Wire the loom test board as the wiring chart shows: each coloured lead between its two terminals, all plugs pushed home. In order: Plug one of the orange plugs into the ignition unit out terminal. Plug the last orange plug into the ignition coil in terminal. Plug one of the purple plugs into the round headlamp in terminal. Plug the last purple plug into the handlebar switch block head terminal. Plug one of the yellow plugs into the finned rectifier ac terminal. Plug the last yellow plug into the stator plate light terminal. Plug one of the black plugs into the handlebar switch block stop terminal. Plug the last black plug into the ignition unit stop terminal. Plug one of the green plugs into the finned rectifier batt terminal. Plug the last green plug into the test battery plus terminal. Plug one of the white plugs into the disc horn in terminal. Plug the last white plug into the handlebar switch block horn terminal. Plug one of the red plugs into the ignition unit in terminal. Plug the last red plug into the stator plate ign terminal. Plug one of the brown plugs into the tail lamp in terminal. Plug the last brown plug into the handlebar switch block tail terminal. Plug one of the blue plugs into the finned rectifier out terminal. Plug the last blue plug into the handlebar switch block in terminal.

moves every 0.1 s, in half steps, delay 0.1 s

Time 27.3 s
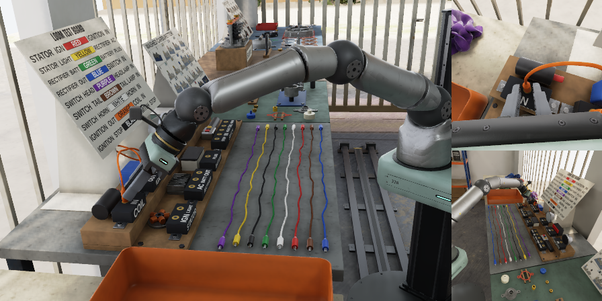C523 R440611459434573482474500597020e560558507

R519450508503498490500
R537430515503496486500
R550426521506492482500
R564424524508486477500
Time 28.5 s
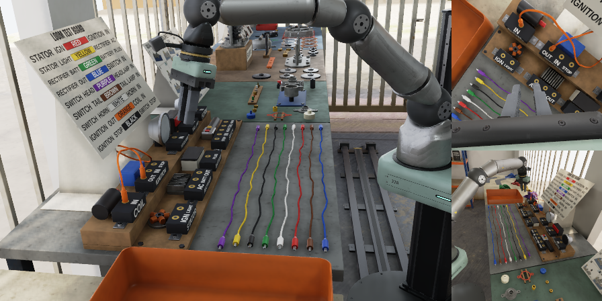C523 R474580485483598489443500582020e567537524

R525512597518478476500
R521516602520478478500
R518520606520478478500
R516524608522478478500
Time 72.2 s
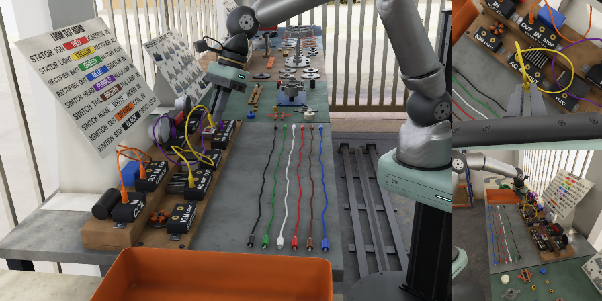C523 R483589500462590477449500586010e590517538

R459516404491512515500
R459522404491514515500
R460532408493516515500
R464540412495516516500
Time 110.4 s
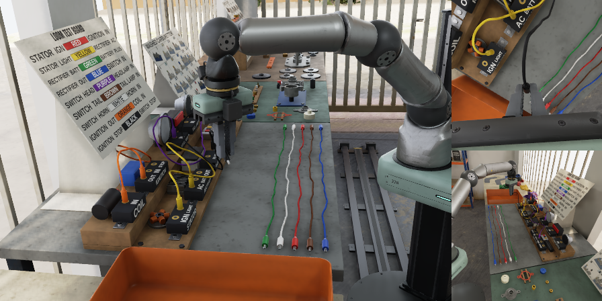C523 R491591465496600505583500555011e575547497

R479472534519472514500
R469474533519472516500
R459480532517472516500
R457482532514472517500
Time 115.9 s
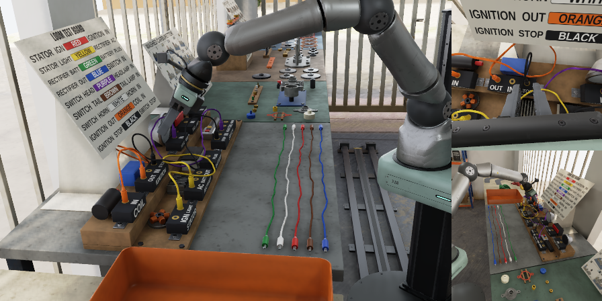C523 R455590506445584501503501600020e576534514

R522458496496530474500
R523472492496530476500
R530482485496528476500
R542488480494528475500
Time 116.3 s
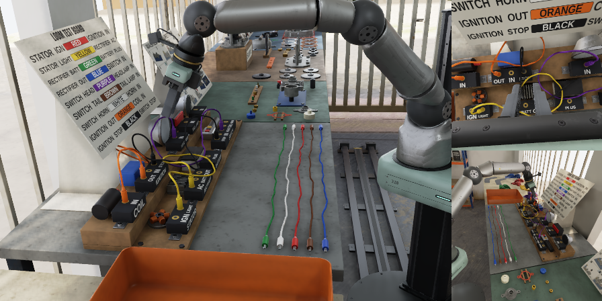C523 R460582504463593509526500597020e570540514

R552494481492530477500
R558500479490530477500
R557504475488528477500
R551508471488528479500
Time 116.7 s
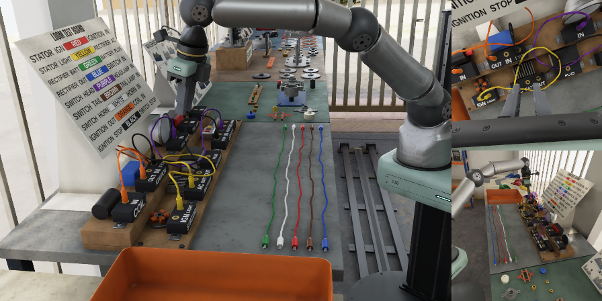C523 R472581500482598509547500588020e569541513

R549510466486528479500
R544512462486528479500
R536514459486530481500
R531518453484530482500
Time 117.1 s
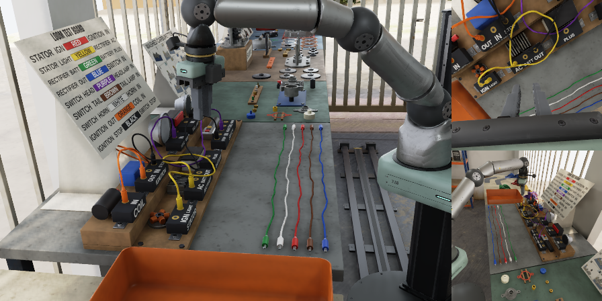C523 R482583492499600501565500576020e569542512

R529518450482528482500
R527520448481528484500
R525522448481530484500
R533522451479530486500e523484488
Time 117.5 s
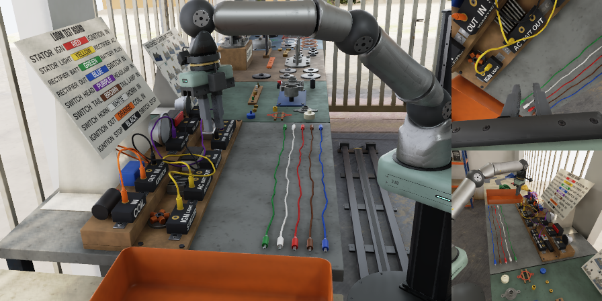C523 R488587480510599486580500559020e569542511

R540524456479528488500
R544524456479528490500
R540528460477530490500
R540530460477528490500
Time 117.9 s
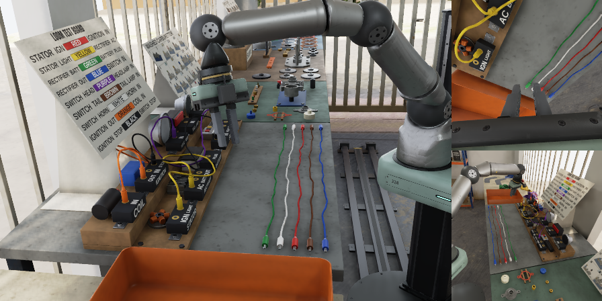C523 R497593470514594468592500540020e578535509

R538532459479528492500
R536538459478528494500
R534540463476530496500
R531544465476530498500
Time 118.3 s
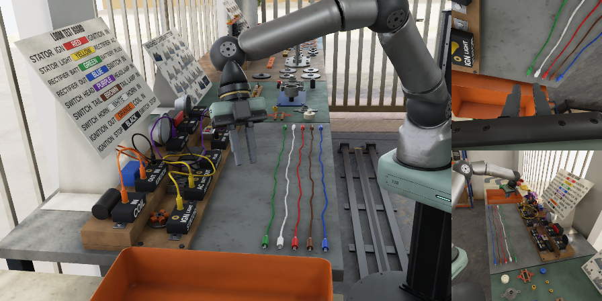C523 R505601461510586449598500518020e586528510

R527550464476528498500
R521554468476526500500
R517554471478524500500e508496497
R512550479482522500500
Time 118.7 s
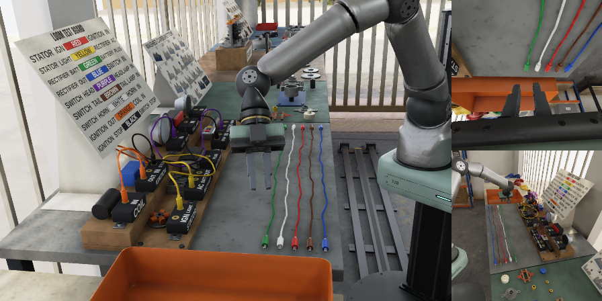C523 R510612454498575434600500497020e590526511

R508548483486518501500
R503542490490514501500
R501532492492510501500
R500516496
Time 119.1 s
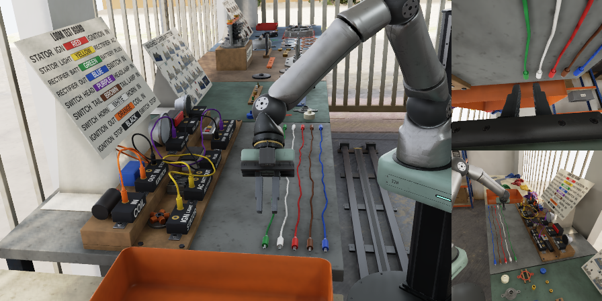C523 R512622450489568427599500484020e588527510

hold
R500500500
hold
R498502498
R498510482
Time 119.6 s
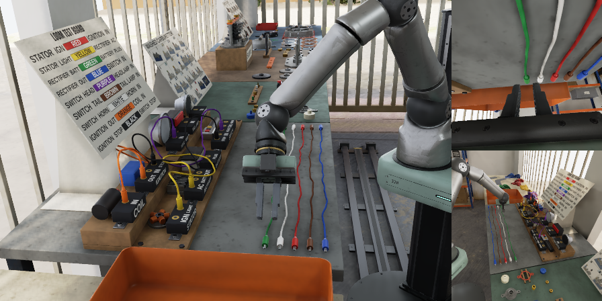C523 R512624450488567427599500483020e588528510

R495518467500502500500
R494524461
R495524467
R496520476
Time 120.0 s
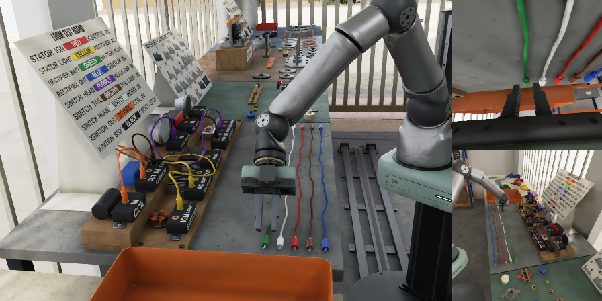C523 R510628442487567427598500482020e585532505

R497516484
hold
hold
R500500498
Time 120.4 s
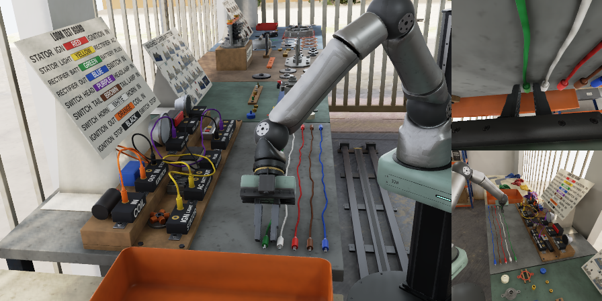C523 R510631440487567427598500482020e584533504

hold
R500500500500500500481
hold
hold
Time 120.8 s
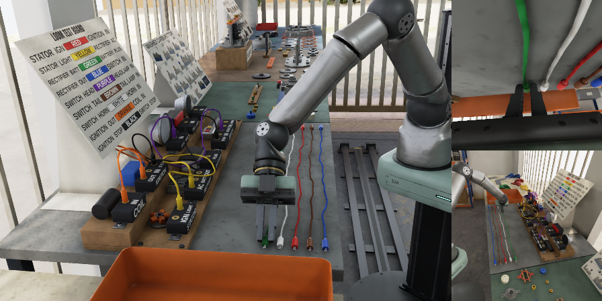C523 R510631440487567427598500482010e584534504

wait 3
R502480504508496499500
R501458508516490497500
R501444514524486498500
R498440518530484497500
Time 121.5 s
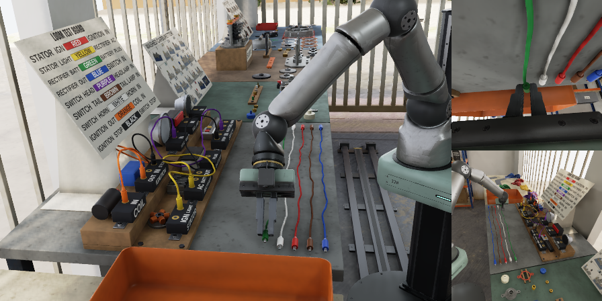C523 R510624441491573432599500487010e588531504

R498436518532480497500e519498486
R496440520532478499500e512506483
R494446520532478501500
R492448521530478503500
